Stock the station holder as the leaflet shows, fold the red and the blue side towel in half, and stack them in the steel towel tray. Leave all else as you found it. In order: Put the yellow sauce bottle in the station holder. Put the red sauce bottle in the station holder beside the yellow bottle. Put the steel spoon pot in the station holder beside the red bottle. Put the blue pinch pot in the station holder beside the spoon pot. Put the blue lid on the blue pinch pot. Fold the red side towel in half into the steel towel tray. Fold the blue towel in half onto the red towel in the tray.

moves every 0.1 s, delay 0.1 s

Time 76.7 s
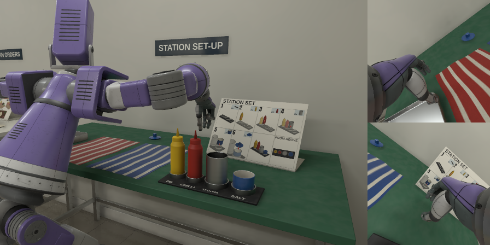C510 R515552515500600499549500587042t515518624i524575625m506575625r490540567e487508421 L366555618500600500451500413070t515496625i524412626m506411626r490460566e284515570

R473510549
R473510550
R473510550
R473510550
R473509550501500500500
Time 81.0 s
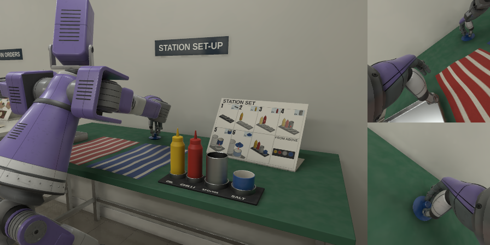C510 R457588632500600500549500587021t515529624i524565625m506565625r490540565e470539538 L367555618500600500451500413070t515496625i524412626m506411626r490460566e284515570

Rt500504500i500495500m500496500
Rt500499500i500498500m500496500
Rt500505498m500499499r500500499
Rt501511497i499496498m500497498r500500497
Rt501516496i499495498m500495498
Rt501514496i499494498m500494498r500500497
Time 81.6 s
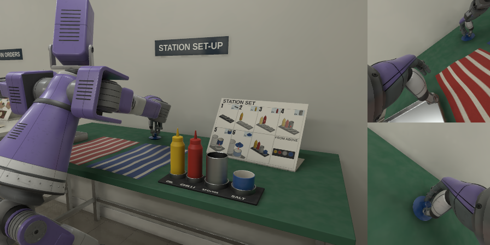C510 R457588632500600500549500587015t515532624i524562625m506562625r490540564e470539538 L367555618500600500451500413070t515496625i524412626m506411626r490460566e284515570

Ri499493498r500500497
Rm500493497r500500497
Rr500500497
hold
R500499500r500501497
R500494500
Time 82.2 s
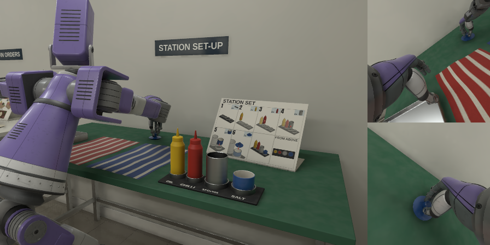C510 R457588632500600500549500587015t515532624i524562625m507562625r490540559e470539538 L367555618500600500451500413070t515496625i524412626m506411626r490460566e284515570

R500488500
R502476497r500501498e507486501
R504468491499501500500
R513469477
R519478464499501500500
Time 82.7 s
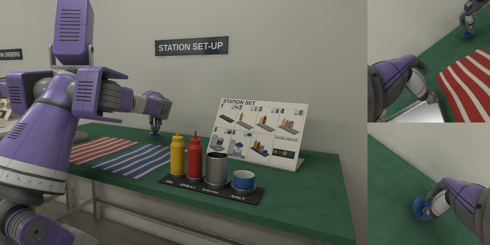C510 R458578629500600500549500587015t515532624i524562625m507562625r490542556e475533536 L366555618500600500451500413070t515496625i524412626m506411626r490460566e284515570

R526485454500502500500
R527488451e541498461
R527490449499502501500
R526489450
R527490450499502500500
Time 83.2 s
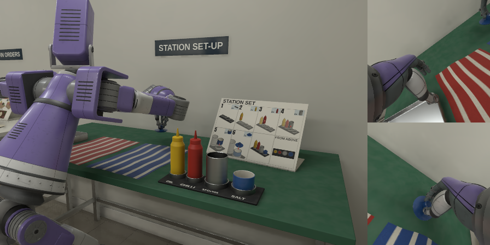C510 R471570605500600500552500586015t515532624i524562625m507562625r490542556e495533515 L367555618500600500451500413070t515496625i524412626m506411626r490460566e284515570

R527490451
R527490449499502500500e525492451
R527490450e522489449
R527489450499502500500
R527489450
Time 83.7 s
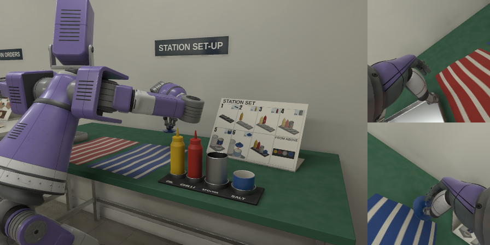C510 R483565579500600500554500584014t515532624i524562625m507562625r490542556e506529490 L367555618500600500451500413070t515496625i524412626m506411626r490460566e284516570

R527490449499502500500
R527490450500502501500
R527490451500502501500
R528489450499502500500
R527489449499502500500
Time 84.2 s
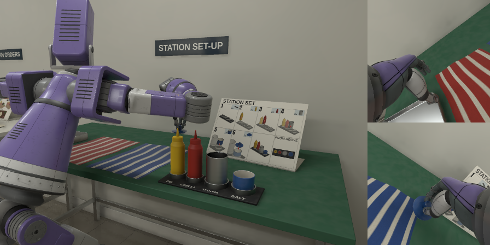C510 R496560553500600500557500582014t515532624i524562625m507562625r490542556e506522459 L367555618500600500451500413070t515496625i524412626m506411626r490460566e284516570

R526489451
R527489451500502500500
R526489451
R527489450500502500500e469480448
R527490450500502500500e467484454
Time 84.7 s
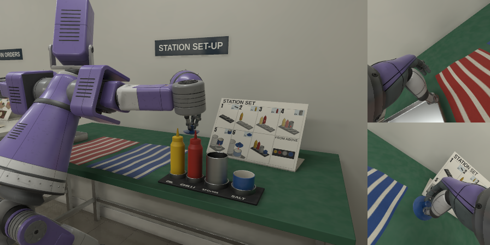C510 R509554527500600500559500581014t515532624i524562625m507562625r490542556e494510429 L367555618500600500451500413070t515496625i524412626m506411626r490460566e284516570

R527489450500502500500e466487460
R527489450499502500500e466488464
R527490450499502501500e468492470
R527490450500502501500e470495475
R527493450500502500500e472498478
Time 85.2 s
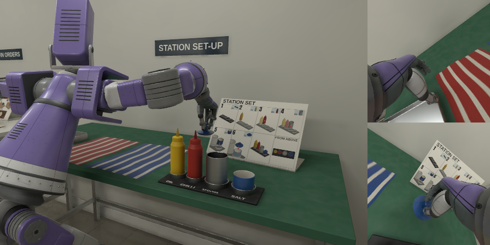C510 R522549501499600500562500579014t515532624i524562625m507562625r490542556e476505412 L366555618500600500451500413070t515496625i524412626m506411626r490460566e284515570

R527497450e476500483
R527502450499502500500t502513496m499493497r500501500e479504485
R526507451499502500500
R527509450
R527510451500502499500
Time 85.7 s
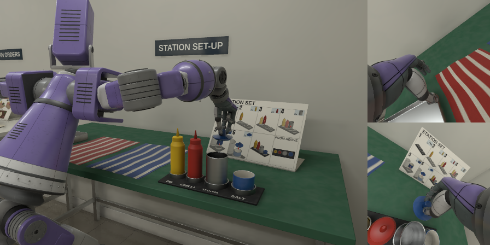C510 R535549475499600500564501576014t516532624i524562625m506562625r490543556e466507406 L367555618500600500451500413070t515496625i524412626m506411626r490460566e284515570

R526512451
R523516456499502500500
R517524468
R510531482
R504526494
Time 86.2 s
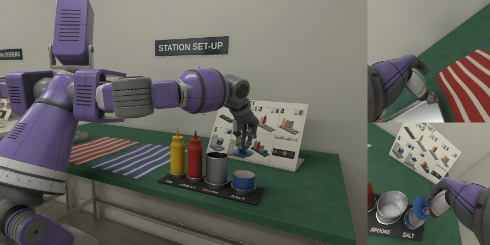C510 R545559453499600500566501575014t516532624i524562625m506561625r490543556e464512404 L367555618500600500451500413070t515496625i524412626m506411626r490460566e284515570

R501516499
R500507500e501506500
R500503501e498504499
R500501501
hold
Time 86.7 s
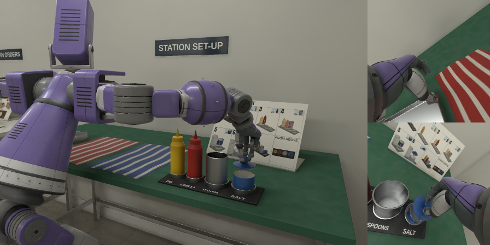C510 R546565453500600499566501575014t516532624i524562625m506561625r490543556e464514404 L367555618500600500451500413070t515496625i524412626m506411626r490460566e284516570

hold
hold
R500503499
R500507499
R501511499
R501513499
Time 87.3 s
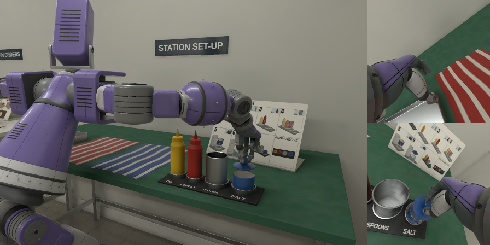C510 R546567452500600499566501575014t516532624i524562625m506561625r490543556e464515404 L367555618500600500451500413070t515496625i524412626m506411626r490460566e284516570

R500513499
R500511499
R500509500
R500507500t500513497i499492498m500494498
R500504500
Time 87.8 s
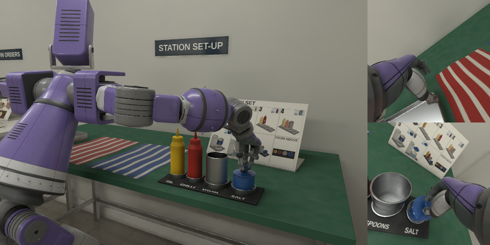C510 R546573452500600499566501575014t516532624i524562625m506561624r490543556e465516404 L366555618500600500451500413070t515496625i524412626m506411626r490460566e284516570

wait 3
Rt500507498i499496499m500497499
Rt500500499i499500500m500499500
Rt500499500i500501500m500501500
Rt500499500i500502500m500502500
Rt500498500i500502500m500503500
R500500500t500498500i500503500m500503500
Rt500498500r500499502
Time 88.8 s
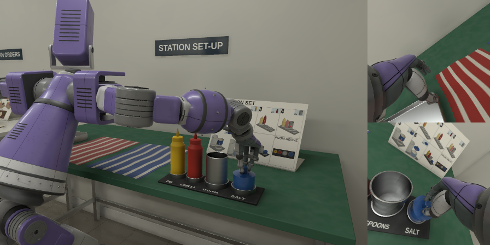C510 R546574452500600499566501575020t516529625i524564626m506564625r490543556e465516404 L367555618500600500451500413070t515496625i524412626m506411626r490460566e284516570

Rt500494500i500507500m500507500r500498505
Rt500492500i500507500m500508500r500498506
Rr500498506
Rt499497500r500499505
hold
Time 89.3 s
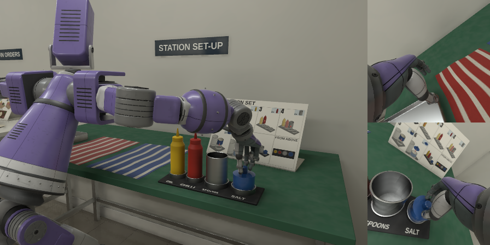C510 R546573452500600499566501575036t516521625i524572626m506573625r490540563e465516404 L367555618500600500451500413070t515496625i524412626m506411626r490460566e284516570

hold
Rr500500501
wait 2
R500495500 L505500498
R499488500501500500500 L512500495
R498477503 L524500490500501500500
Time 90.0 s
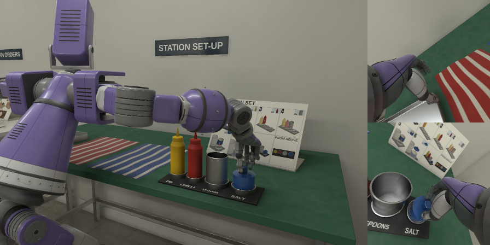C510 R546571452500600500566500575037t515521625i524572626m506573625r490540566e464515404 L369555617500600500451500413070t515496625i524412626m506411626r490460566e285516571

R495468507 L535499485
R488464518500499500500 L545499481e531494534
R481465530501498500500e497489499 L552499478500501500500e540491538
R476468537e499491500 L554499477e547491539
R474470540500498500500 L555499477e553494537
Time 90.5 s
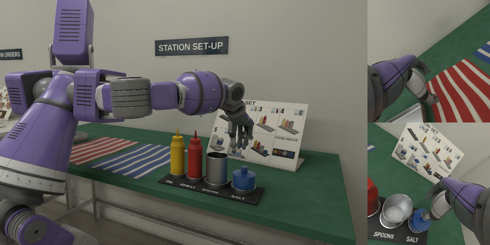C510 R539554464500600501565499576037t515521625i524572626m506573625r490540566e463510404 L391554607500600500449500414070t515496625i524412626m506411626r490460566e303513587

R474472540500498500500 L554499477500501500500e558493532
R474472541500498500500 L554499477e559493528
R473472542501498500500 L555498477500501499500e561494522
R472478543500497501500 L553501477499501500500e563496516
R471486544 L549497479e558495510
